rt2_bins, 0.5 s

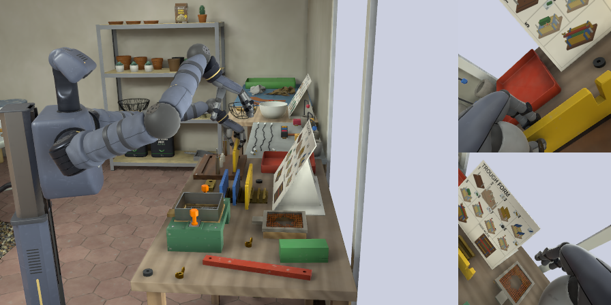R 572 -148 394, 0 0 -100, 100 0 0, 96, tips 15 -12 123, 21 106 124, 4 106 125, -13 107 122, -28 104 102. L 727 428 111, 4 5 -100, -94 34 -2, 7, tips 15 -35 124, 24 -58 125, 6 -57 126, -10 -43 56, -22 -42 51. Base. Camera 237 -1576 704, 21 93 -29, 97 -23 -2

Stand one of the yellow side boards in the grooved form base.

0 128 128 128 128 128 128 0 128 128 128 128 128 128 128 128 128 128 128 128 128 128 128 128 129 125 126 129 124 255 128 128 128 128 128 128 128 128 128 128 128 128 128 128 128 128 128 128
